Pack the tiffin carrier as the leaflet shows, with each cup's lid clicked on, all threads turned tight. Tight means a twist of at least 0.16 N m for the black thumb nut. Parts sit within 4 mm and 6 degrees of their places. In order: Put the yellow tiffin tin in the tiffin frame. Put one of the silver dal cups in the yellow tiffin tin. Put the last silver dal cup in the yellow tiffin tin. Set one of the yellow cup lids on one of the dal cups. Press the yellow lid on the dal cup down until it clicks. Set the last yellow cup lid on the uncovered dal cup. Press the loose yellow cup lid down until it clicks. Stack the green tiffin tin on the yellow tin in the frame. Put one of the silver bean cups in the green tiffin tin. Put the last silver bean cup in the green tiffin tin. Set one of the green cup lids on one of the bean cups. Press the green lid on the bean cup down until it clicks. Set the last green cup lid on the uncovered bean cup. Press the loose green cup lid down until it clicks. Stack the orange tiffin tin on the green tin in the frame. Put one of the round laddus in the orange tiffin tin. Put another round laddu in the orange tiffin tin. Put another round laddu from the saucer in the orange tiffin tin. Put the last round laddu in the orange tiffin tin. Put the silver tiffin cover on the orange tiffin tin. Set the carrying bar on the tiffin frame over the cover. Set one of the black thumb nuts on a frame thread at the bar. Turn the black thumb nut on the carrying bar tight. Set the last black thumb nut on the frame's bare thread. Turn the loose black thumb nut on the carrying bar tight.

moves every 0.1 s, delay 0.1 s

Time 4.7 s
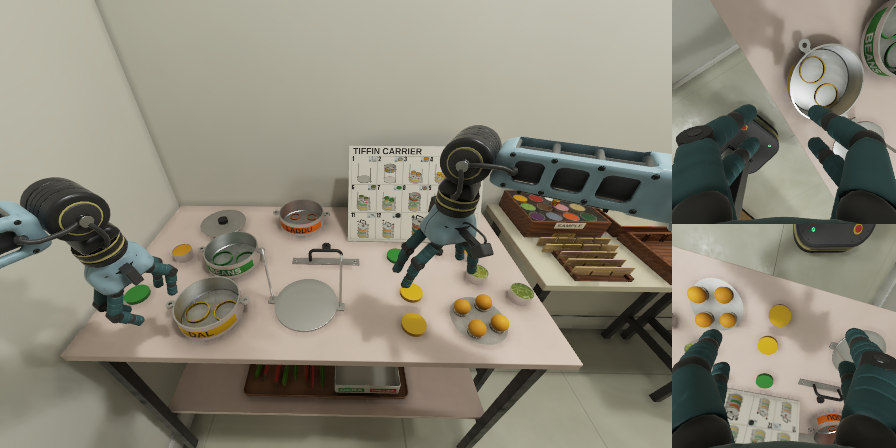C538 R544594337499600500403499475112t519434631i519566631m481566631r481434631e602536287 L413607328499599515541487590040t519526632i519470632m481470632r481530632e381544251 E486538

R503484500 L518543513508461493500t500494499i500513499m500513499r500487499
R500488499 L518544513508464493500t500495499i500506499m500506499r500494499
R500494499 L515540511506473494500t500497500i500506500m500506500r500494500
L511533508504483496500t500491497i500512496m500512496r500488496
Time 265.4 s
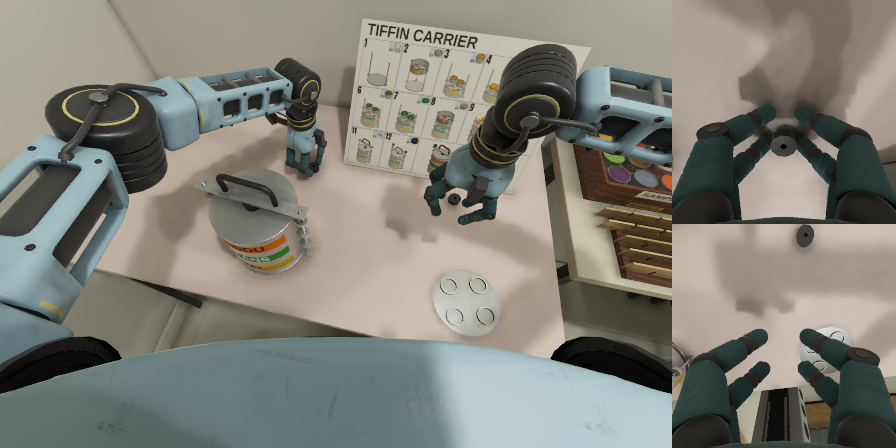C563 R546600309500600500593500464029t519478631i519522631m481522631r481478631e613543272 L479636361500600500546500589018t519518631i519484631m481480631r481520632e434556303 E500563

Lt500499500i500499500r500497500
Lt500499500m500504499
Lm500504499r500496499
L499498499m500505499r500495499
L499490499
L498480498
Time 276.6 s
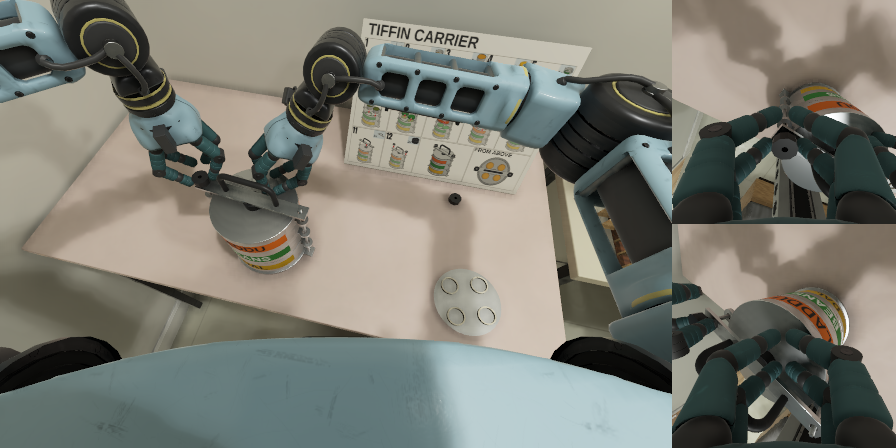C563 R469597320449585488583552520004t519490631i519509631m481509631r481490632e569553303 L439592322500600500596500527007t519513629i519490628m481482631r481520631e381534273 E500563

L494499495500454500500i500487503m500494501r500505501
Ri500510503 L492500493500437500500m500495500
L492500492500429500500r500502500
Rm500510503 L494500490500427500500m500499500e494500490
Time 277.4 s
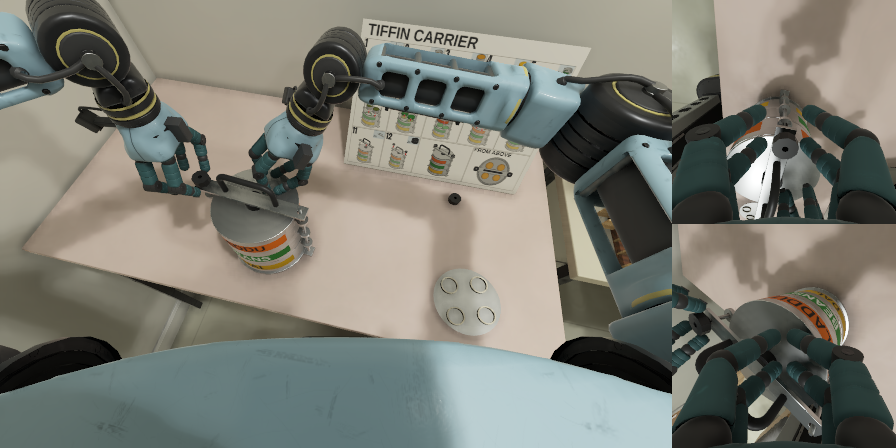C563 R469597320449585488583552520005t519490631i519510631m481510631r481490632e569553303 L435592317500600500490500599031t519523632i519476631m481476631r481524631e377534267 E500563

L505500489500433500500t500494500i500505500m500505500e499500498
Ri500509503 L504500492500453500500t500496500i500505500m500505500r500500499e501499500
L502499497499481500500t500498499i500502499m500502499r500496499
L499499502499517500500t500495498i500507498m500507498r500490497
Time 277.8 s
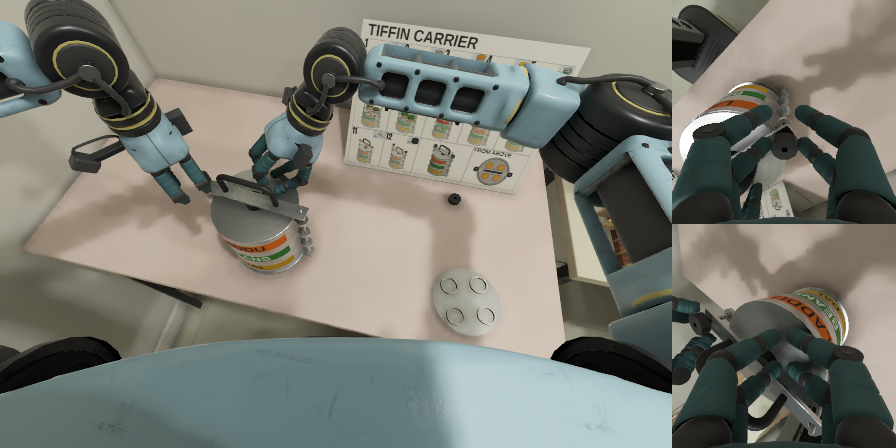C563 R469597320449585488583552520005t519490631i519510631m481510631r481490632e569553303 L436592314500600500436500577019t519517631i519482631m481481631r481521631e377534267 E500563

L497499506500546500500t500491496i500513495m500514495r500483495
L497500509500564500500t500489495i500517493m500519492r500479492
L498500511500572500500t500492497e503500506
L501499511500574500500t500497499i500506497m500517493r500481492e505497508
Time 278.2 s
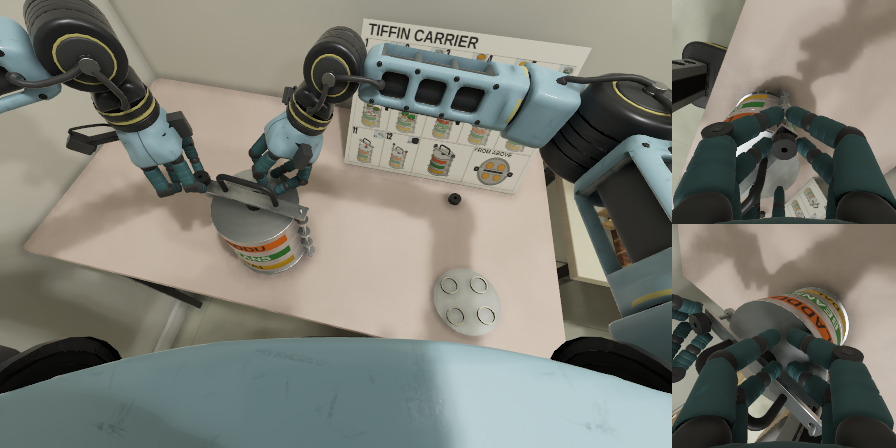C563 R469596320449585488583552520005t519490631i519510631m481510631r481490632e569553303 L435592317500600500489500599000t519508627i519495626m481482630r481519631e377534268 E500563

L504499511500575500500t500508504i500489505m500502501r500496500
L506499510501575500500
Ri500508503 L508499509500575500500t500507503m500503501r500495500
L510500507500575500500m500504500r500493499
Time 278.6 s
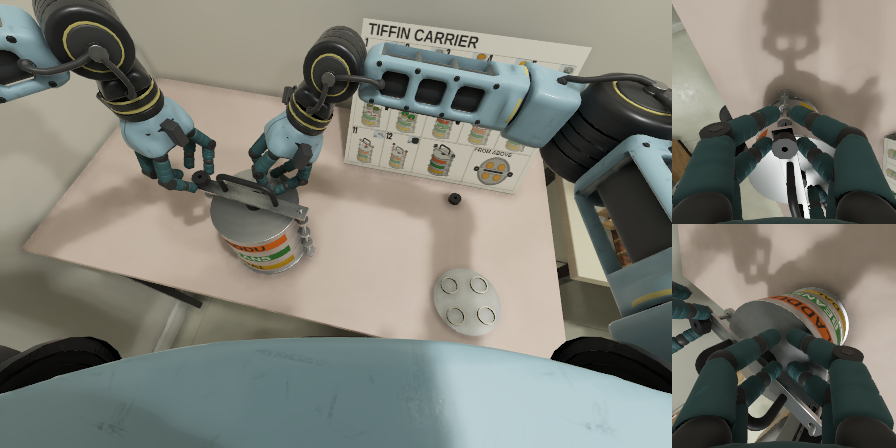C563 R469596320449585488583552520004t519490631i519510631m481510631r481490632e569553303 L436591321500600500567500574013t519515631i519486630m481481632r481521632e379534270 E500563

L511500504500568500500m500505499r500492498e507499511
L508500502500547500500r500491498e504496506
L505500500501525500500m500506498r500491498e502498503
Lm500507498r500490497
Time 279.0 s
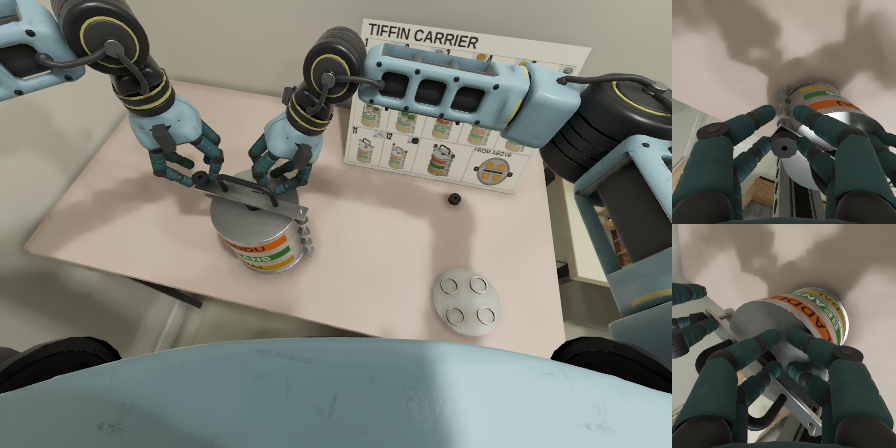C563 R469596320449585488583552520004t519490631i519510631m481510631r481490632e569553303 L439592322500600500597500526015t519516631i519484631m481481632r481520632e381534273 E500563

Lr500489497
Lm500508498
Lt500503500i500497500m500506497r500491497
Lt500509500i500491500m500499497r500498497
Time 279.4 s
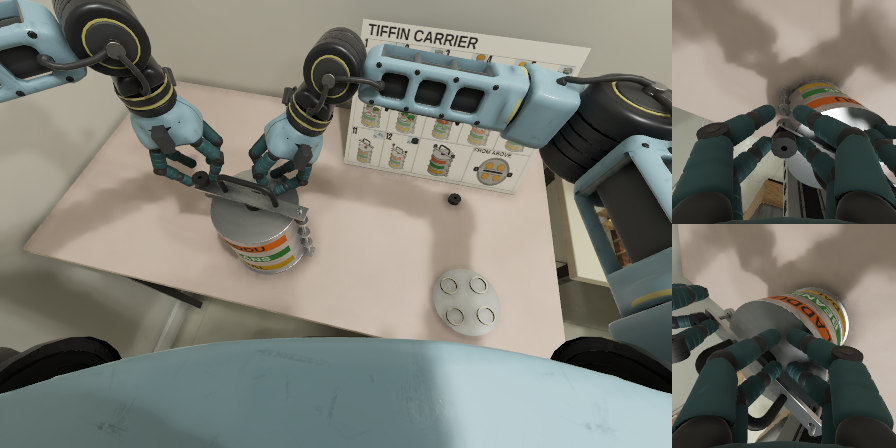C563 R469597320449585488583552520004t519490631i519510631m481510631r481490632e569553303 L439592322500600500598500521016t519517631i519484631m481481632r481520632e381534273 E500563

L500500498500498500500t500508500m500498497
Rm500509504 L498500497500482500500m500498498r500499497
L494499496500461500500m500498499r500500498
L492499495500442500500m500497501
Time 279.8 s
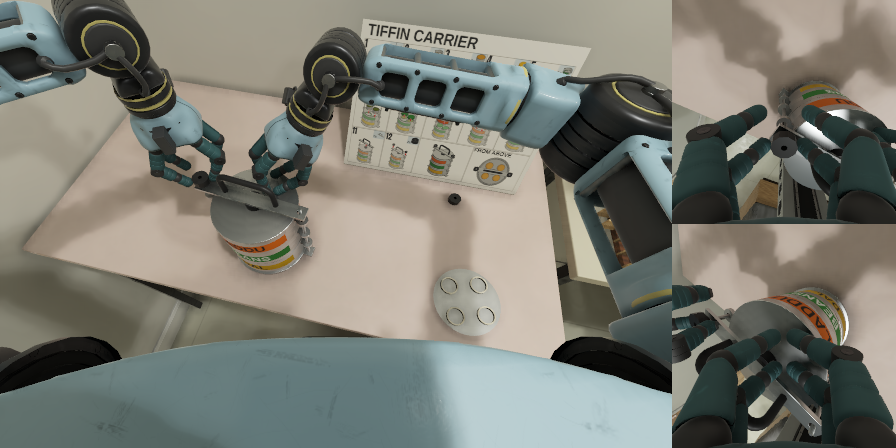C563 R469597320449585488583552520004t519490631i519510631m481510631r481490632e569553303 L438592322500600500593500537032t519524631i519476631m481479630r481521630e380534272 E500563

Ri500508503m500510503 L491500493500432500500r500501499e495499491
L492500491500428500500m500498501r500501500
L494500489500427500500
L497500488500427500500r500501501
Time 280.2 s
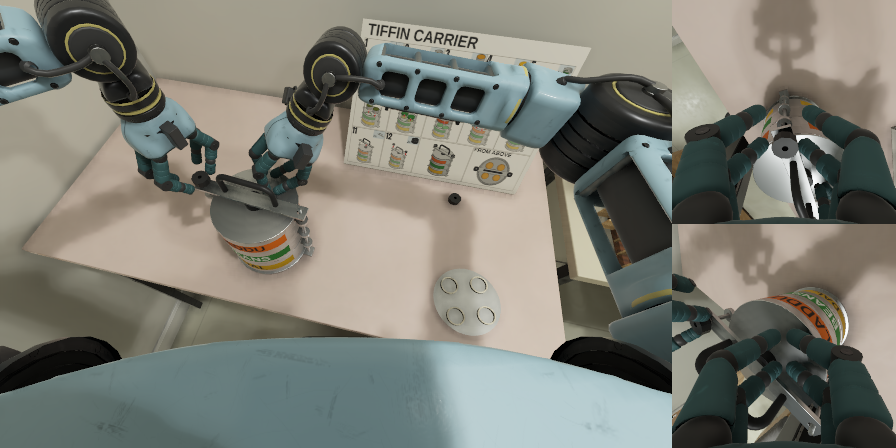C563 R469596320449585488583552520004t519490631i519510631m481510631r481490632e569553303 L436592319500600500540500592033t519524631i519475631m481476631r481523630e378534269 E500563

L499499488500426500500t500497500i500502500m500501500r500503501
L502499488500426500500t500495500i500505500m500504500r500503501e498497495
L505500488499427500500t500495500
L505500491499442500500t500495500i500505500m500504501
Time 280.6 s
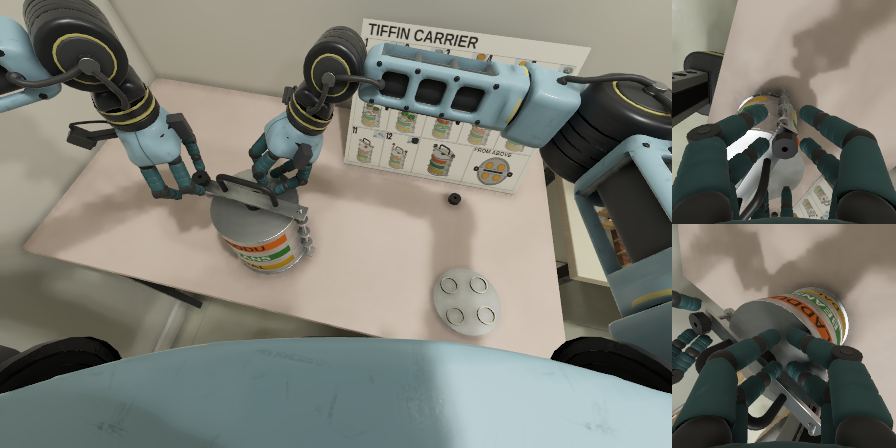C563 R469596320449585488583552520004t519490631i519510631m481510631r481490632e569553303 L435591316500600501469499595027t519521631i519478631m481478631r481525631e377534267 E500563

L504500495500464500500t500496500i500505500m500504500
L500500500500499500500m500504500
L497500504500533500500t500497499i500504499m500504499r500495499
L496500508500558500500t500494498i500509497m500510497r500488498
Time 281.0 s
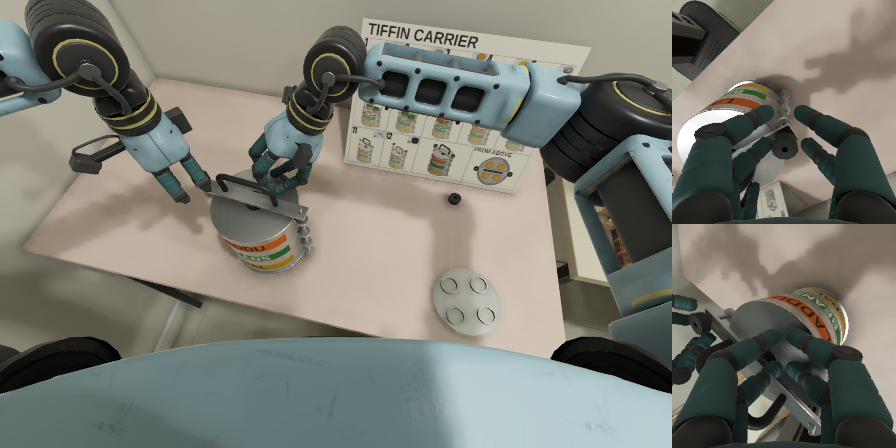C563 R469596320449585488583552520004t519490631i519510631m481510631r481490632e569553303 L436592315500600500445500583016t519516631i519484631m481481631r481525631e377534267 E500563

L497499511500569500500t500490496i500515494m500517494r500482495e502498504
Rm500511502 L499499512500573500500t500490495i500515493m500519492r500483494
L501499512500574500500t500494497i500510495
L504499511500575500500t500508503i500489504m500502500r500495501
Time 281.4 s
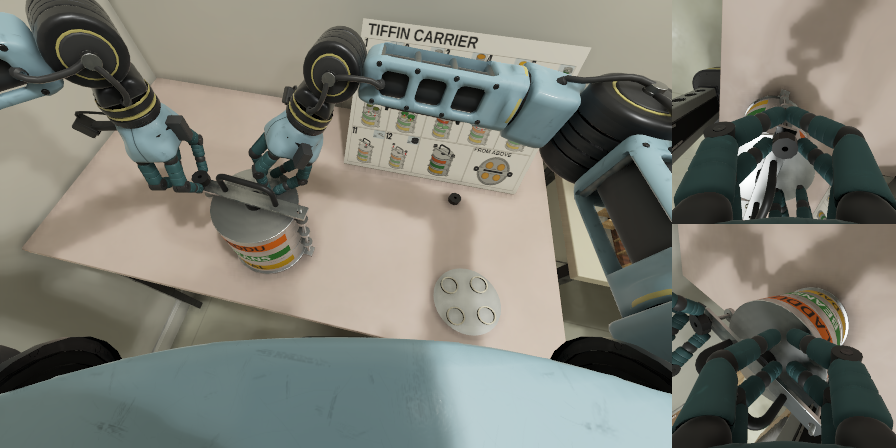C563 R469596320449585488583552520004t519490631i519510631m481510631r481490632e569553303 L435592319500600500521500598000t519508627i519495626m481482631r481520630e378534269 E500563

L507499510500575500500i500489505r500494501
L509499508500575500500t500507503m500503500r500493501e507497511
Rm500509503 L511500506500574500500t500506501i500492502m500501499r500496500
L509500503500557500500t500509501i500489501m500495500r500502500
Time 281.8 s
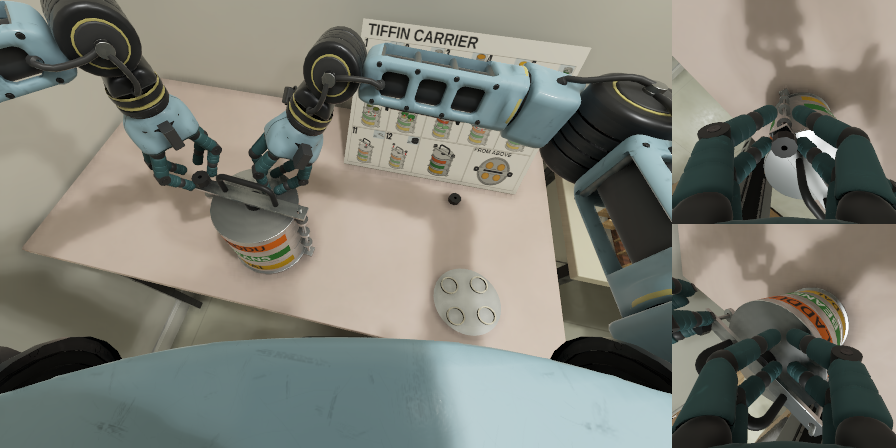C563 R469596320449585488583552520004t519490631i519510631m481511631r481490632e569553303 L437591322500600499581501559014t519516631i519485631m481480632r481520632e379534271 E500563

Lm500495499r500503499
Ri500508502 L500500499501498500500m500495499r500503499
L495500497501466500500m500498499r500503499
L492500495501444500500t500501500i500499500
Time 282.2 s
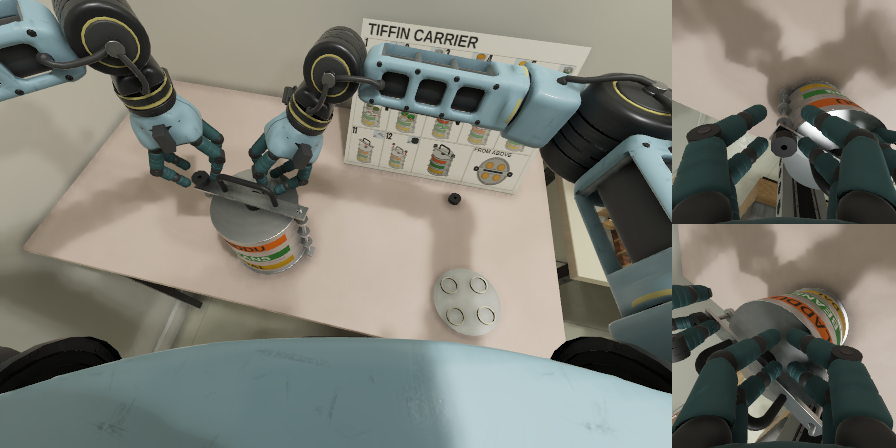C563 R469596320449585488583552520004t519490631i519510631m481511631r481490632e569553303 L438592322500600500593500537032t519524631i519476631m481475631r481523631e380534273 E500563

Rm500509504 L491500493500432500500e493501490
L493499491500428500500e494499490
L494499489500426500500e495500491
L497500487500426500500e495500491
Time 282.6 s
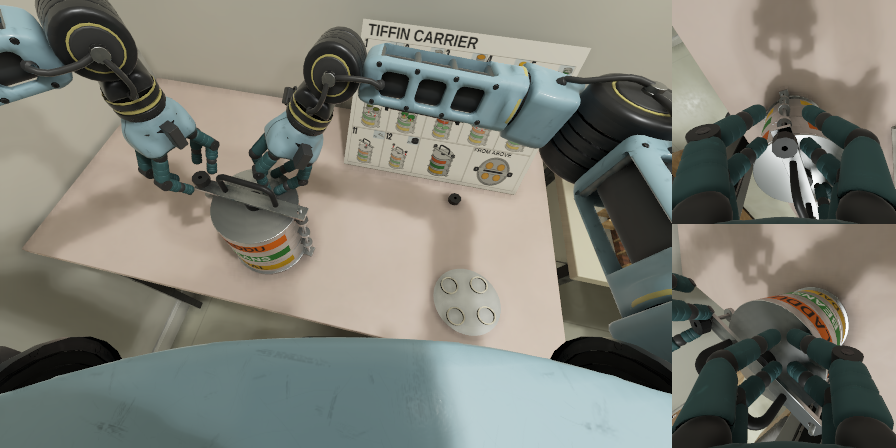C563 R469597320449585488583552520004t519490631i519510631m481510631r481490632e569553303 L436592320500600500550500587033t519524631i519475631m481475631r481525631e379534270 E500563

L499500487500426500500t500497500i500503500m500501501r500497500e497499493
Rm500509503 L502500488500426500500t500494500i500505500m500504501r500495500
L505500489500427500500i500506500m500504500r500495500
L505499491500442500500t500494500i500506500m500506500r500495500
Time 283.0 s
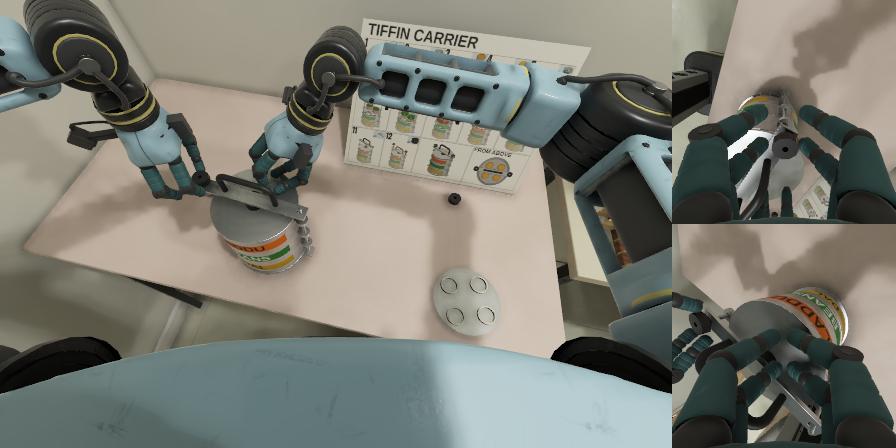C563 R469596320449585487583552520004t519490631i519510631m481510631r481490632e569553303 L436592316500600500460500591024t519520631i519479631m481478631r481522631e377534267 E500563

L504499494500464500500m500506500r500499500
L500500499499500500500t500498499i500503499m500503499r500496499
L497500504499533500500t500495498i500508497m500509497r500490497
L496500508499558500500t501500500i500501500m500504499r500494499e502500504
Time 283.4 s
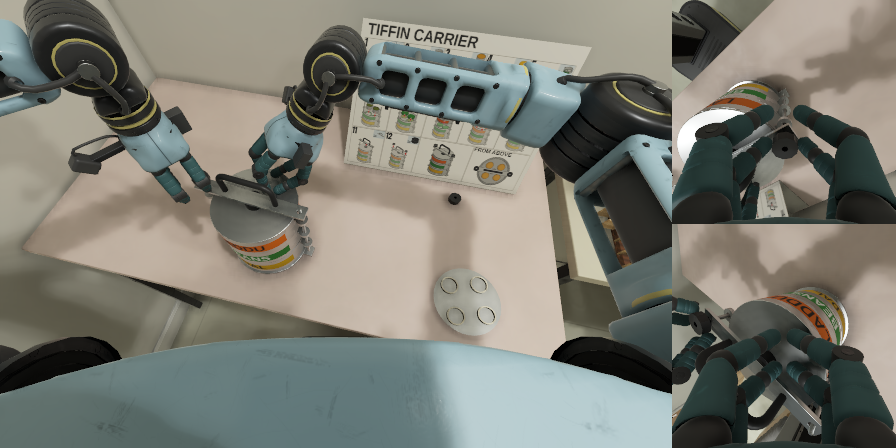C563 R469596320449585488583552520005t519490631i519510631m481510631r481490632e569553303 L436591315500600500445500584014t519515630i519484630m481481631r481521631e377534267 E500563

L497500510500569500500t500501501m500504500r500494500e503498505
L500500511500573500500t500502501m500505500r500493499e504497507
Ri500507503 L502500511500574500500m500506499r500492499e504499508
L505500511500575500500m500507499r500491498e506500511
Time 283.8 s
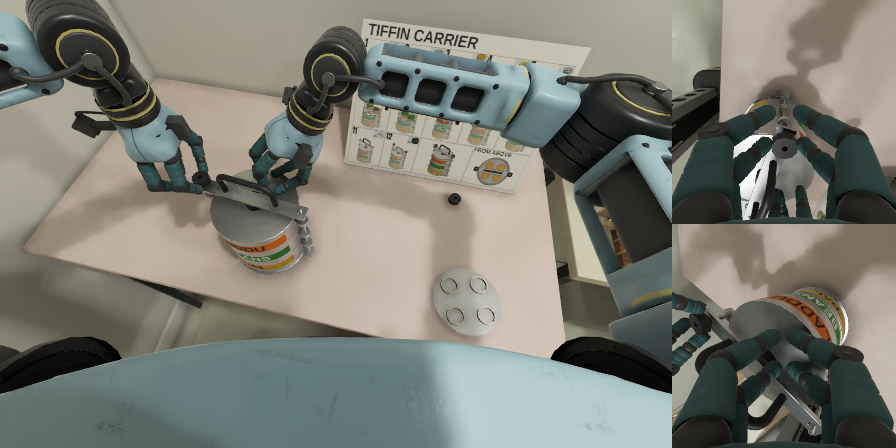C563 R469596320449585488583552520005t519490631i519510631m481510631r481490632e569553303 L435592319500600500520500598015t519516631i519484631m481481632r481521632e378534269 E500563

L507500510500575500500r500490498e506500511
L509500508501575500500m500508498r500489497e507499511
L511500505500574500500t500503500i500497500m500506498r500491497e507499511
L509500503500558500500t500509500i500491500m500499498r500498498e505499508
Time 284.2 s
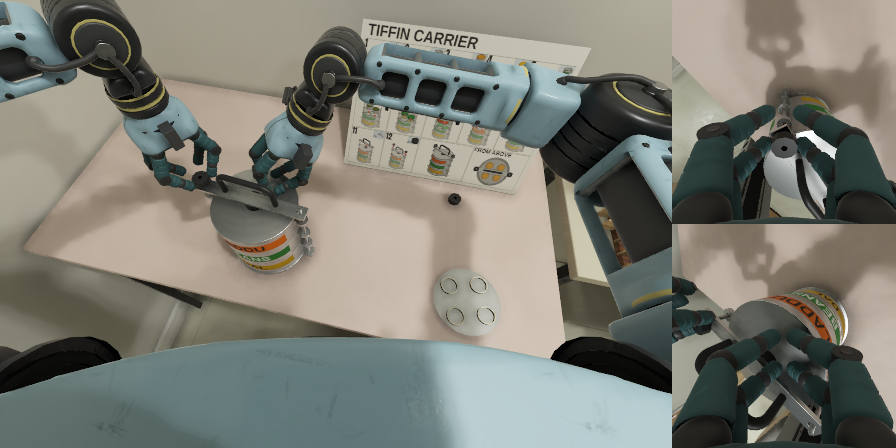C563 R469596320449585488583552520004t519490631i519510631m481510631r481490632e569553303 L438592322500600500586500550016t519516631i519484631m481481632r481520632e380533272 E500563

Rm500509503 L506500500500533500500t500508500m500498497r500499497
L500500498500498499500m500498497r500500497
L495500496501466500500m500498498r500500498
L492500495501444500500m500498500r500500499
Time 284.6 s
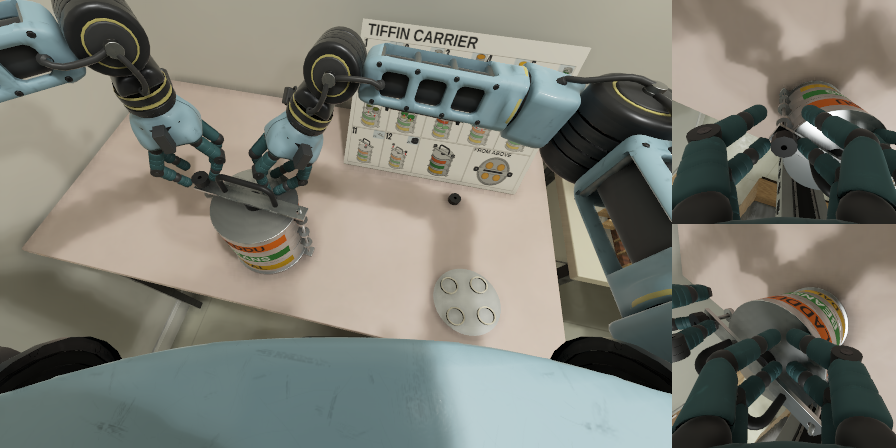C563 R469597320449585488583552520004t519490631i519510631m481510631r481490632e569553303 L438592322500600500593500537032t519524631i519476631m481478630r481522630e380534272 E500563

Ri500508502 L491499493500433500500m500497501r500501500
L493499491500428500500e495499491
L494499489500427500500m500499501r500501500e495497490
L497500488500426500500r500501500
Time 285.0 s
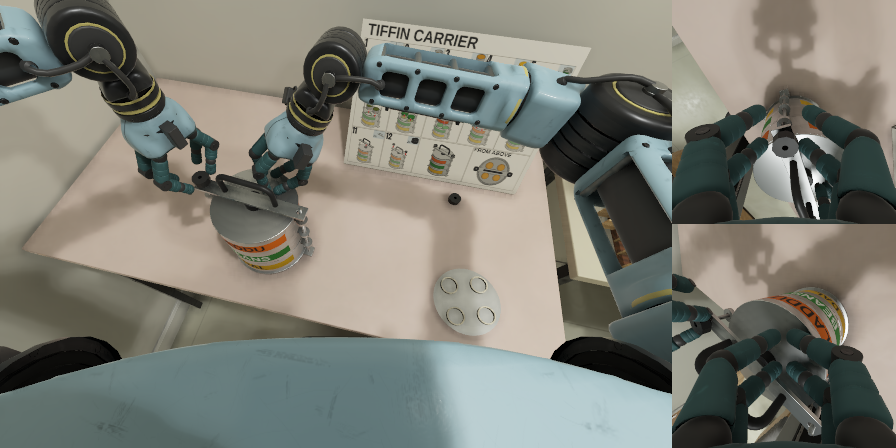C563 R469597320449585488583552520004t519490631i519510631m481510631r481490632e569553303 L436592319500600500540500592033t519524631i519475631m481476630r481523630e378534269 E500563

L499500488500426500500t500497500i500502500m500501501r500500501
L502500488500426500500t500495500i500505500m500504500r500497501
L505500489500427500500t500495500m500505500r500497501
L505500491499442500500t500495500i500505500m500505500r500496501
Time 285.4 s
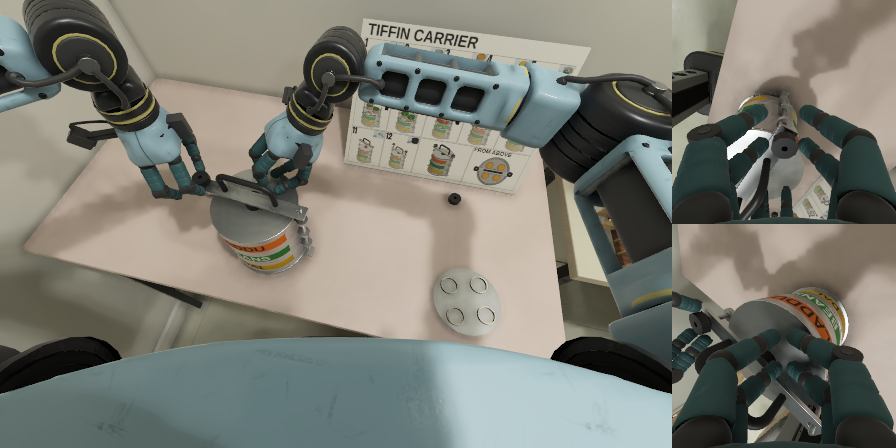C563 R469596320449585488583552520004t519490631i519510631m481510631r481490632e569553303 L436592316500600501460499592025t519520631i519479631m481478631r481522631e377534267 E500563

L504500494499464500500t500496500i500505500m500505500r500501500
L500500499499499500500t500499500i500501500m500501500r500498500e501497501
L497500504500533500500t500497499i500506498m500507498r500492498
L496499508500558500500t500493497i500512495m500513495r500485495
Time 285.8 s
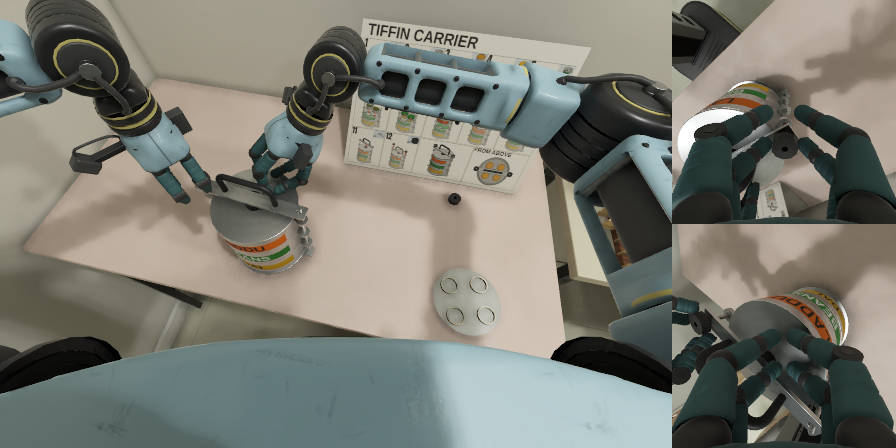C563 R469597320449585488583552520004t519490631i519510631m481510631r481490632e569553303 L436592315500600500445500583018t519517631i519483631m481480631r481521631e377534267 E500563

L497499510500569500500t500489495i500517492m500519492r500480492
L500499511500573500500i500513494
L502499511500574500500i500507497e505499509
L505499511500575500500t500499500i500502500r500482493e506497510
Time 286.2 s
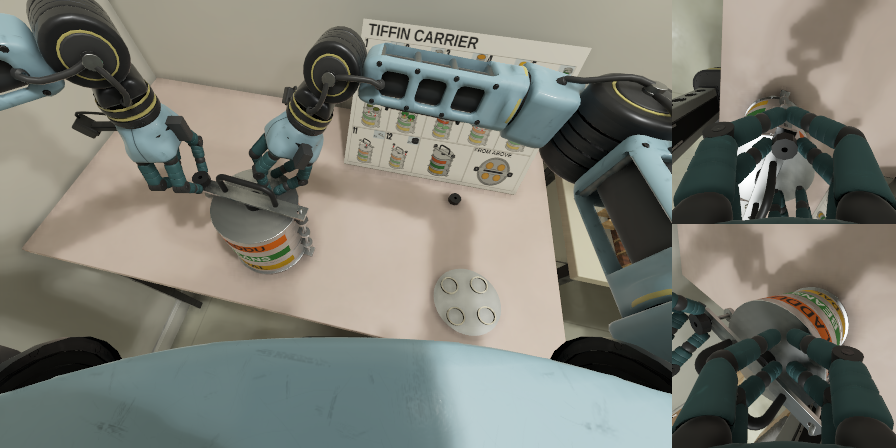C563 R469597320449585487583552520004t519490631i519510631m481510631r481490632e569553303 L435592318500600499520501598000t519508627i519495625m481482630r481520631e378535268 E500563

Ri500507503 L508499510500575500500t500505502i500493503m500507497r500492497e507495511
L510499507500575500500t500507503i500489504m500503499r500496499
L511499505500574499500i500491503m500504499
L510499503500558499500t500498499i500502499m500512496r500487496
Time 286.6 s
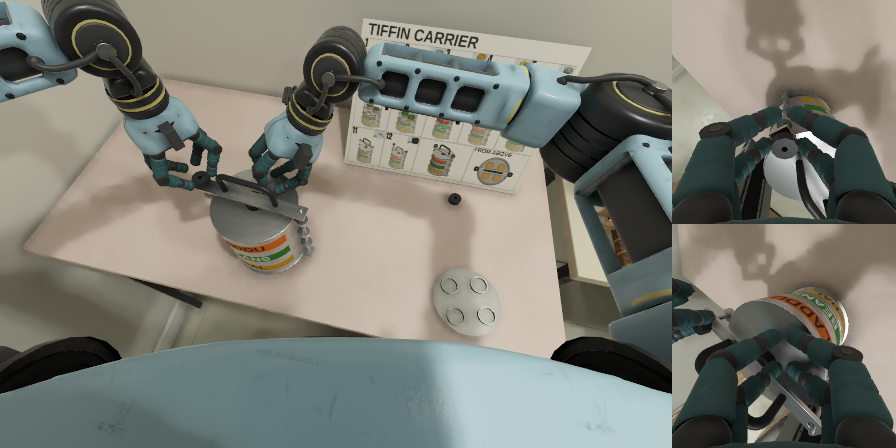C563 R469596320449585488583552520004t519490631i519510631m481510631r481490632e569553303 L437592321499600499581501559008t519513629i519489628m481481631r481521631e380533271 E500563

L507499501500536499500t500492497i500512495m500519493r500480492
hold
L502499498501505500500
Rm500510503 L501499498t500499499i500503499m500517493r500482493
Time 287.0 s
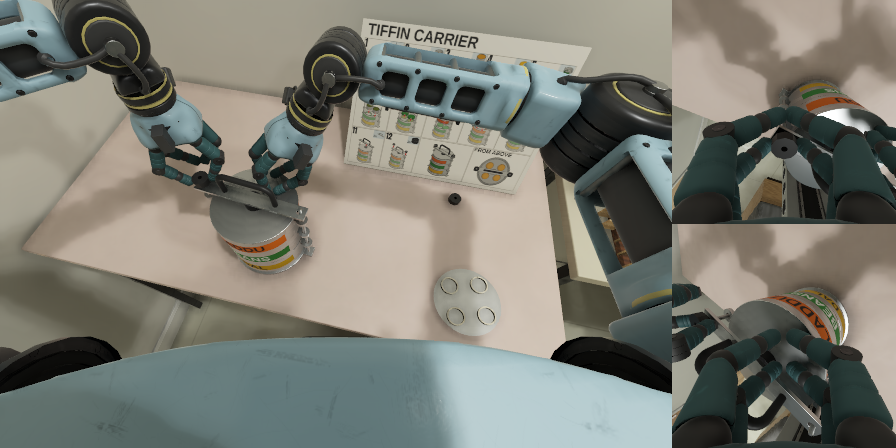C563 R469596320449585488583552520004t519490631i519510631m481510631r481490632e569553303 L439592322500600500598500521000t519508627i519495626m481481631r481520631e381534273 E500563

Lt500505502i500493503m500507498r500492498
Lt500507503i500489504m500503499r500496499
Lt500507503r500496499
Ri500508503 L501499498500499500500t500506501i500491502m500501499r500498499
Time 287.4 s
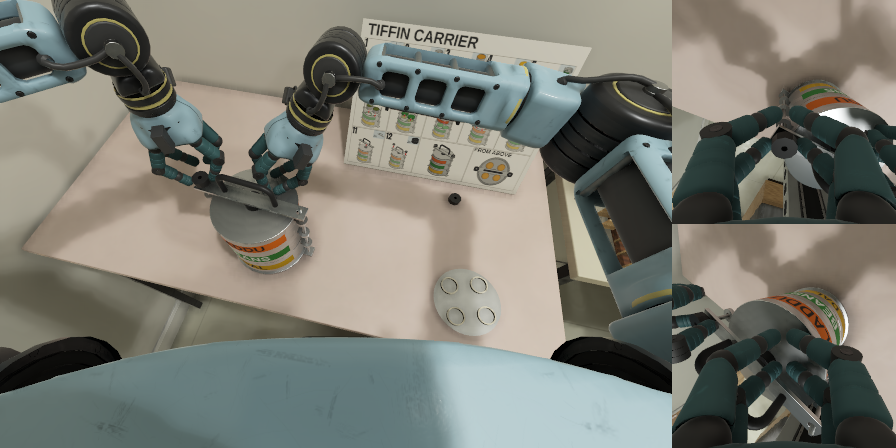C563 R469596320449585488583552520004t519490631i519510631m481510631r481490632e569553303 L439592322500600500598500521011t519514630i519487629m481480631r481521631e381534273 E500563

L499499498500491500500t500508501i500490502m500497500r500502500
L496499497500471500500t500508501i500490502m500496500r500504500
L493499495500451500500m500496500e496500494
L492500494500436500500e495499492
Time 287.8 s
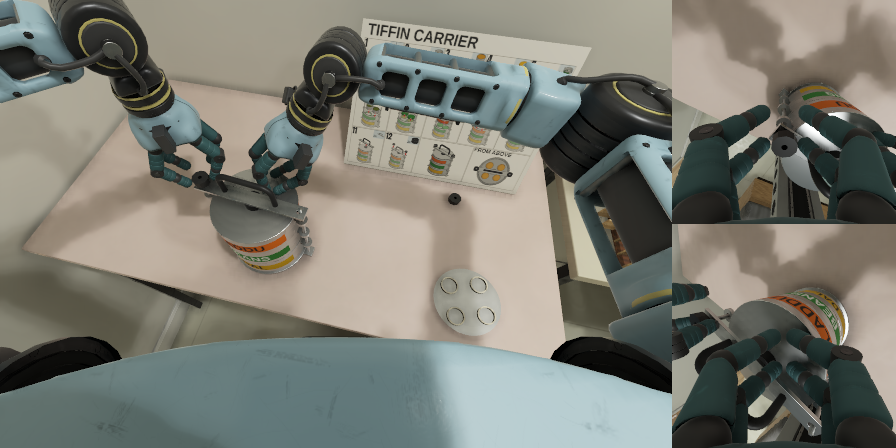C563 R469596320449585488583552520004t519490631i519510631m481510631r481490632e569553303 L438592322500600500590500545030t519523631i519477631m481477631r481524631e380534272 E500563

Ri500508502 L492500492500430500500e495498491
L494500490500427500500t500501500e495499491
L496500488500427500500e495500491
L498499488500426500500e497499493
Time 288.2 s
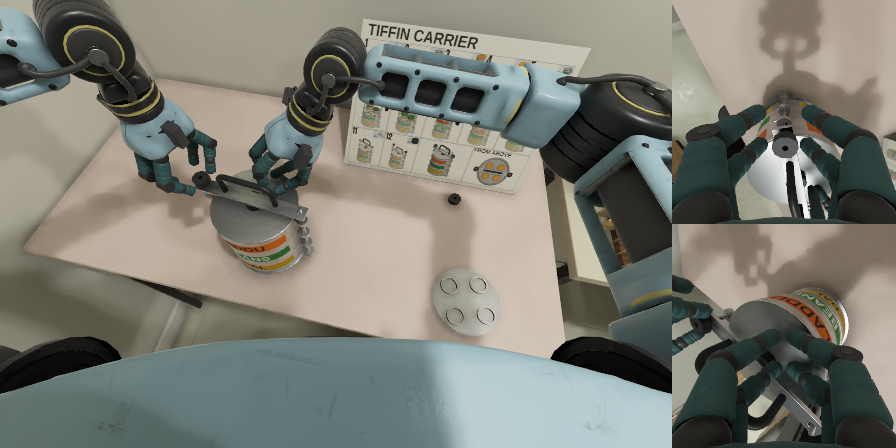C563 R469597320449585488583552520004t519490631i519510631m481510631r481490632e569553303 L436592319500600500531500595032t519524631i519476631m481475631r481525631e378534269 E500563

L500499488500426500500t500494500i500506500m500504500r500495500
L503500488499426500500t500494500
L505500489499433500500t500494500m500504500r500495500
L505500492500453500500t500496500i500505500m500504501r500498500
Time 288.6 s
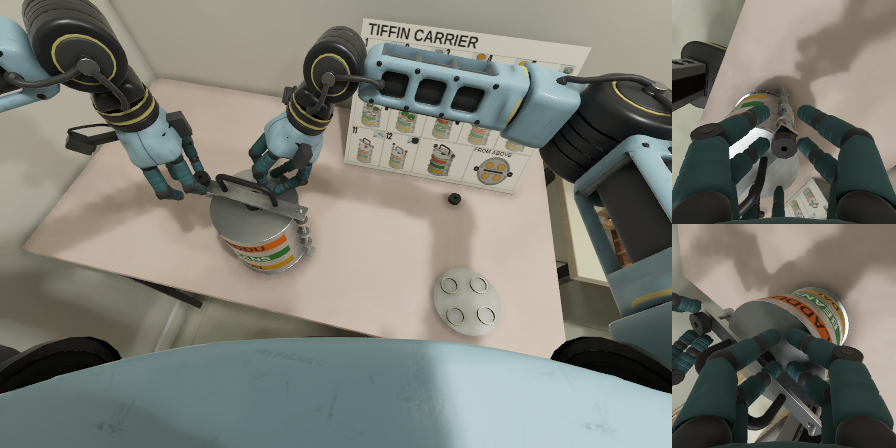C563 R469596320449585488583552520004t519490631i519510631m481510631r481490632e569553303 L436592315500600500451500587022t519519631i519481631m481479631r481521631e377534267 E500563

L503500497500481500500m500504501r500500499
L499499502500517500500m500505500
L497499506500546500500t500497498i500505498m500504498r500494498
Rm500510503 L496500509500564500500t500493497i500510496m500510496r500487497e502498503
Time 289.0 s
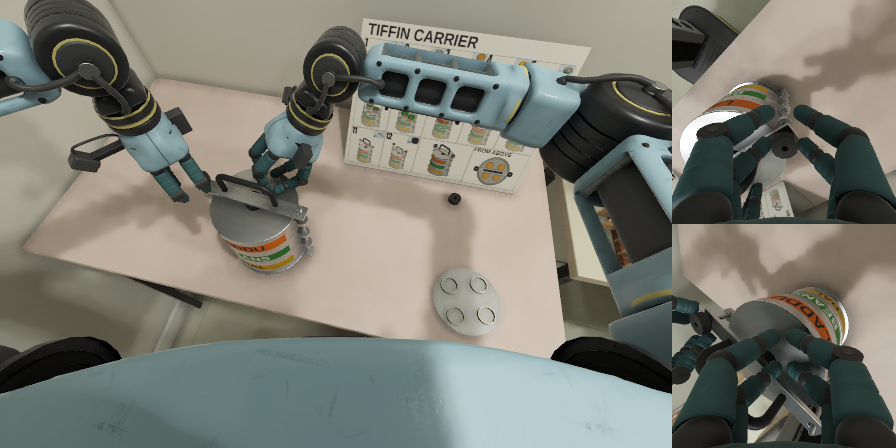C563 R469596320449585488583552520004t519490631i519510631m481510631r481490632e569553303 L436591315500600500452500588015t519516631i519484631m481481632r481522631e377534267 E500563

L498500511500572500500t500490496i500515493m500516493r500481494
Ri500508503 L501500511500574500500t500490496i500515493m500519492r500479492
L503499511500575500500t500506502i500492503m500501500r500497500
L506499510500575500500m500503500r500496500
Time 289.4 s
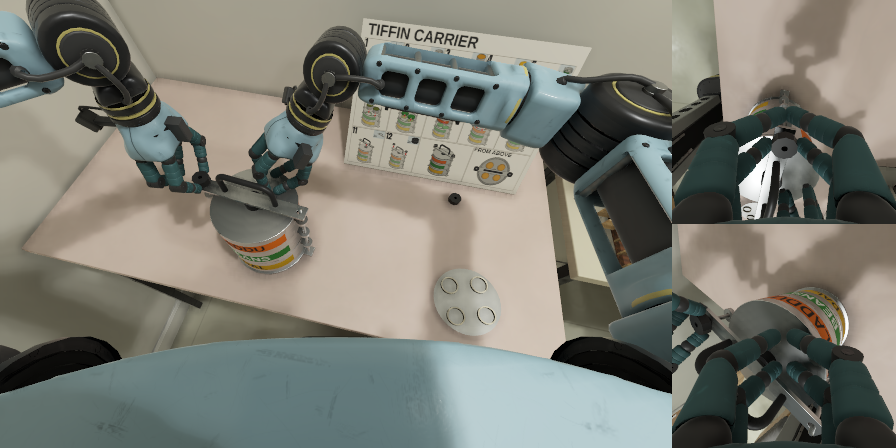C563 R469596320449585488583552520004t519490631i519510631m481510631r481490632e569553303 L436592319500600500531500595000t519509628i519494627m481481631r481520631e378534269 E500563

L508499509500575500500t500507503m500504500r500495500e506499511
L510500507500575500500r500493500e507496511
L510500505500567500500t500509501i500489501m500497500r500501500
L508500502501546500500t500509500m500496499r500502499
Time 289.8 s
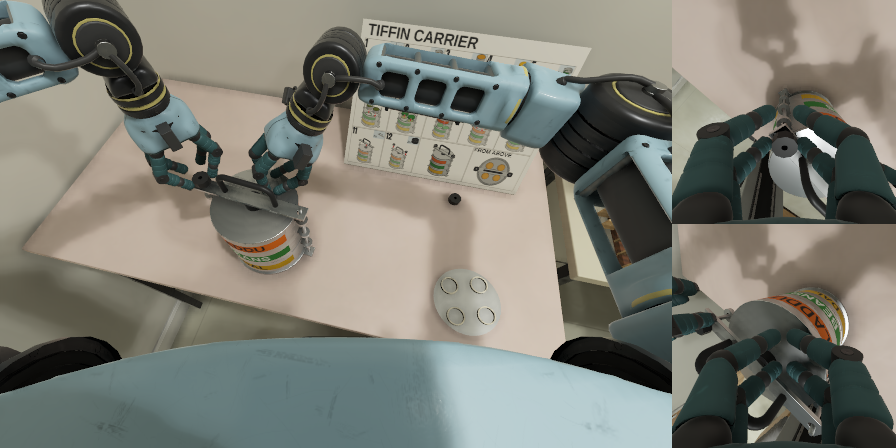C563 R469597320449585488583552520004t519490631i519510631m481510631r481490632e569553303 L438592322500600499591500542018t519517631i519483631m481480632r481521632e380533272 E500563

L503500499501516500500m500495499r500503499
L498500497501481500500i500497500r500502499
L493500496500454500500m500498500
L492500494500437500500r500501500
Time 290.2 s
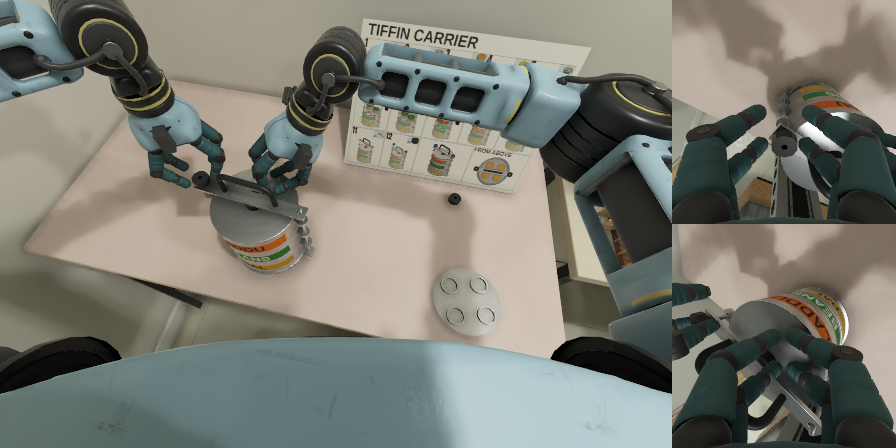C563 R469596320449585488583552520004t519490631i519510631m481510631r481490632e569553303 L438592322500600500590500544033t519525631i519476631m481475631r481523631e380534272 E500563

L492499492500430500500r500501500
L494499490500427500500e495499491
L496499489500426500500e495498491
L498500488500426500500e496498492
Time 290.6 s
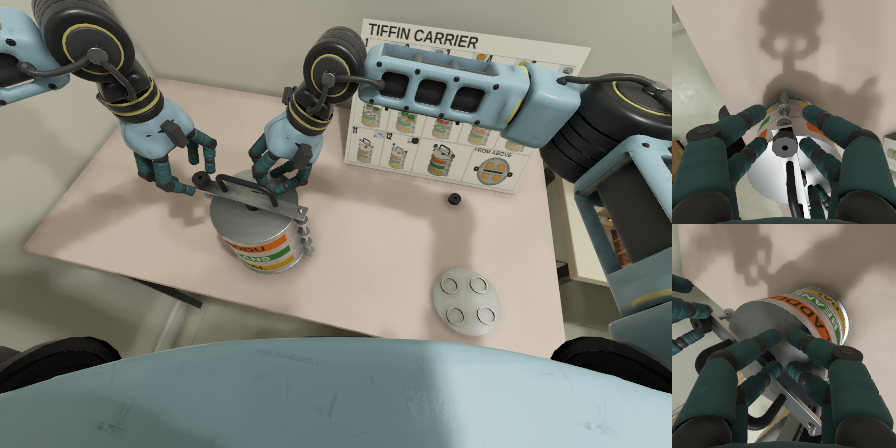C563 R469597320449585488583552520004t519490631i519510631m481510631r481490632e569553303 L436592319500600500540500592033t519525631i519476631m481475631r481524631e378534269 E500563

Rm500510503 L501500488500426500500t500495500i500506500m500505500r500495500e497499494
L504500488500426500500e498499496
L505500489499433500500t500495500m500505500r500495500
L504499493499453500500t500495500i500505500m500505500r500495500
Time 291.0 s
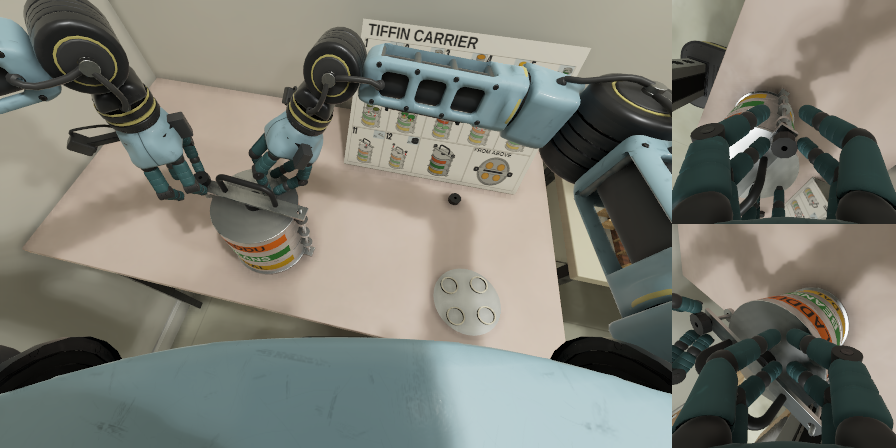C563 R469597320449585488583552520004t519490631i519510631m481510631r481490632e569553303 L436592315500600501451500587023t519520631i519481631m481479631r481521631e377534267 E500563

L502499497499481500500t500499500i500504499m500503499r500496499
L499499502500517500500t500496498i500509496m500510496r500489496
L497500506500546500500t500492496i500515493m500517493r500483493
L497500509500564500500t500490496i500516493m500520492r500480492
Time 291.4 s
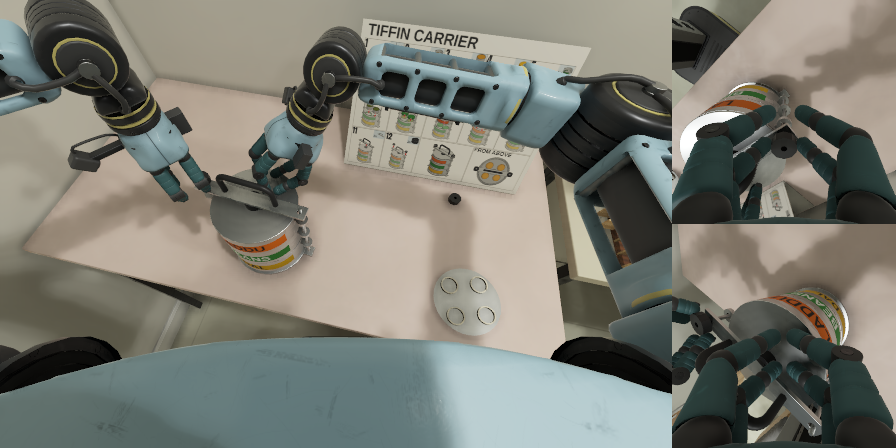C563 R469596320449585488583552520004t519490631i519510631m481510631r481490632e569553303 L436592315500600500452500588009t519515629i519489628m481481631r481520631e377534267 E500563

L499499511500572500500i500511495e503499506
L501499511500574500500t500497499i500505498e505497508
L504499511500575500500t500502501i500497502m500512496r500486495e506497510
L507499510501575500500t500508503i500489505m500503499r500496499e506498510
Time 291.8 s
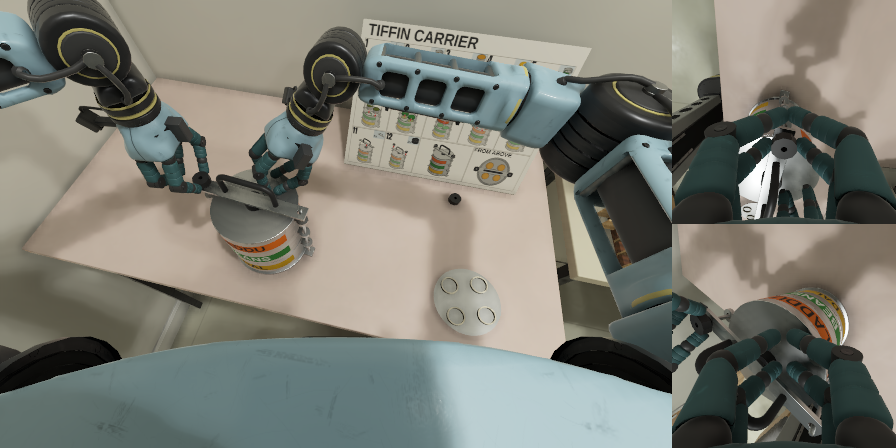C563 R469596320449585488583552520004t519490631i519510631m481510631r481490632e569553303 L435592319500600499531501595000t519510628i519496626m481481631r481520631e378534269 E500563

L509499509501575500500i500490504m500504499r500495499e507498511
L510499507501575500500t500501500i500499500m500512496r500487496e507499511
L510499505500567500500t500496498i500505497m500514495r500485494e506500510
L507500502500546500500t500499499i500500499m500508497r500491496e505499507
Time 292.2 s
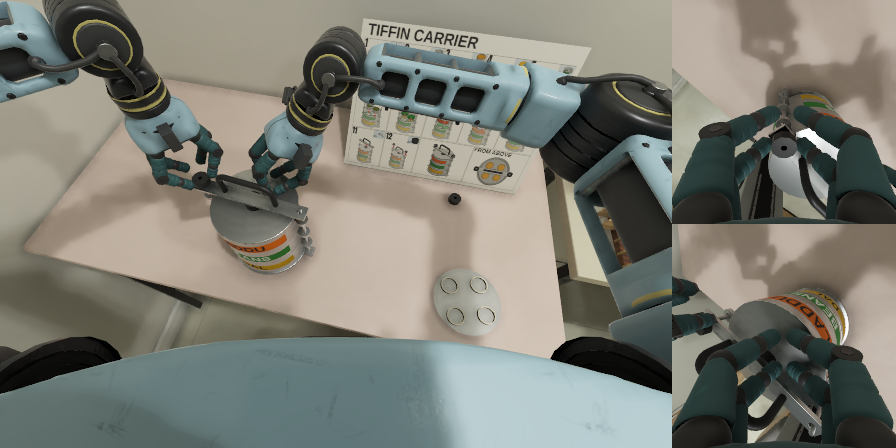C563 R469597320449585488583552520004t519490631i519510631m481510631r481490632e569553303 L438592322500600500591500542007t519514629i519491628m481481631r481519631e380534272 E500563

L503499500500517500500t500507501i500489502m500499499r500500499
L498499498500481500500t500511503i500484504m500495500r500505500
L494499496500454500500i500486503m500494500r500505500
L492500493500437500500m500495501
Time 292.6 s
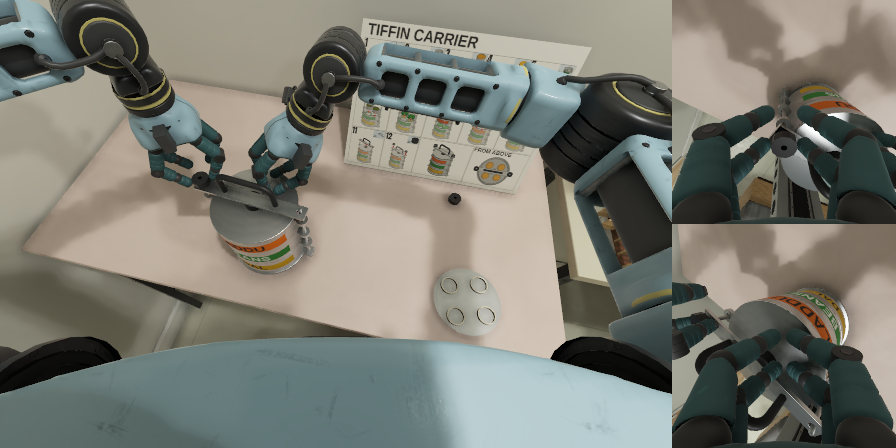C563 R469596320449585488583552520004t519490631i519510631m481510631r481490632e569553303 L438591322500600500590500544027t519523631i519479630m481478631r481523631e380533272 E500563

L492500491500430500500m500498500
L493500490500427500500t500501500e494500490
L495500489500426500500e495500491
L498500488500426500500e496498492
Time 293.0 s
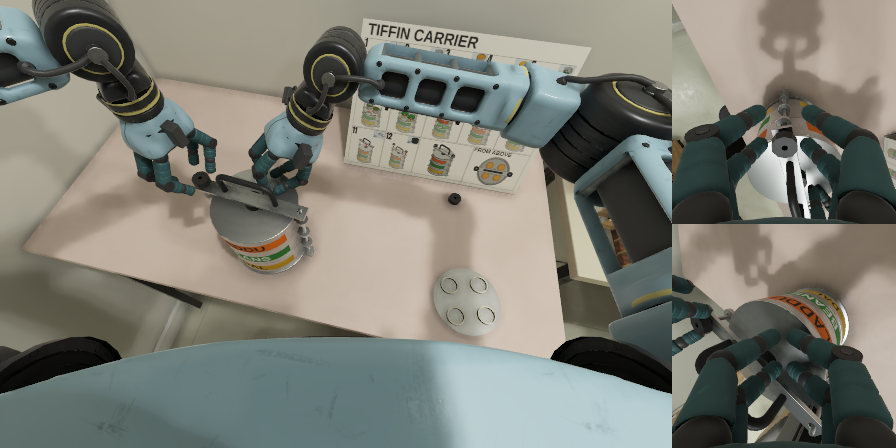C563 R469597320449585488583552520004t519490631i519510631m481510631r481490632e569553303 L435592319500600500531500595033t519524631i519476631m481476631r481525631e378534269 E500563

L501499488500426500500t500495500i500504500m500504500r500496500
L504499488500426500500
L505500490500433500500t500495499i500504500r500496500
L505500493500453500500t500495499i500504500m500504500r500496500
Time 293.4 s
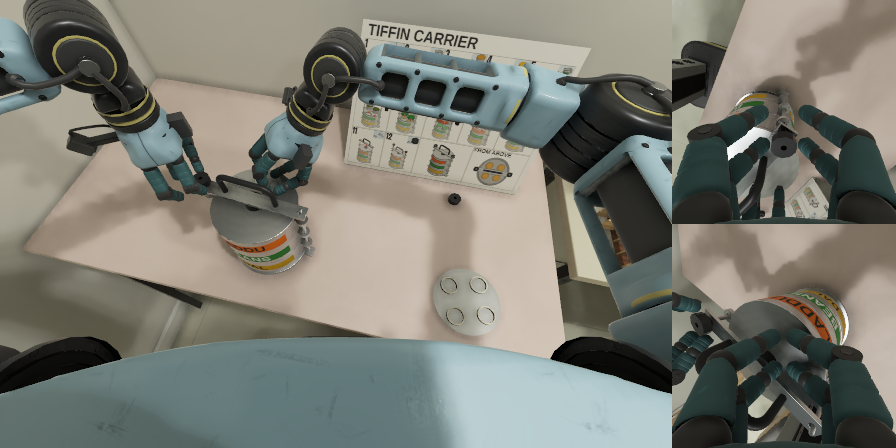C563 R469597320449585488583552520004t519490631i519510631m481510631r481490632e569553303 L436592315500600501452500587025t519520631i519479631m481479631r481522631e377534267 E500563

L502500497499481500500t500496500i500504500m500504500r500496500
L499499502499517500500i500504500m500499500r500496500
Ri500508502 L497500506499546500500t500499500i500503499m500504499r500496499e501498502
L497500509500564500500t500496498i500508497m500511497r500490497e502497503
